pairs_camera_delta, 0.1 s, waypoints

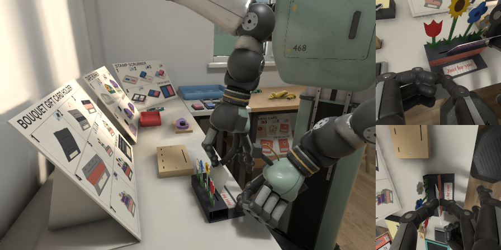R 74 88 519, -21 94 28, 94 12 31, 0, tips 0 -6 144, 23 82 144, 0 7 146, -23 78 145. L 119 180 472, -66 67 33, 11 -35 93, 0, tips 0 0 145, 23 -11 108, 0 -12 108, -23 -11 108. Base. Camera 355, -1 -94 -35

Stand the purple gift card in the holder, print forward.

R: position x=+1 y=+5 z=-8 rotation rx=-0.3 ry=-0.1 rz=-0.1 grip=+1 thumb thumb_x=+0 thumb_y=+7 thumb_z=-3 index index_x=+0 index_y=-3 index_z=+1 middle middle_x=+0 middle_y=-13 middle_z=-6 ring ring_x=+0 ring_y=-1 ring_z=+0 | L: position x=+1 y=+3 z=+2 thumb thumb_x=+0 thumb_y=+0 thumb_z=+1 index index_x=+0 index_y=+0 index_z=+0 middle middle_x=+0 middle_y=-1 middle_z=+1 ring ring_x=+0 ring_y=+0 ring_z=+0 | base forward=+0 left=+0 turn_left=+0.0
